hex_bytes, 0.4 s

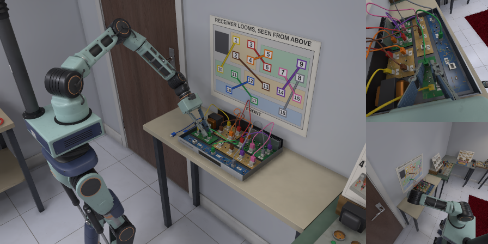R 52 942 1358, 46 71 -53, -75 -1 -66, 21. Base. Camera 991, -3 55 84, 100 6 0

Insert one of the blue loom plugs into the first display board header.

8168066EE800800800DEC800800800
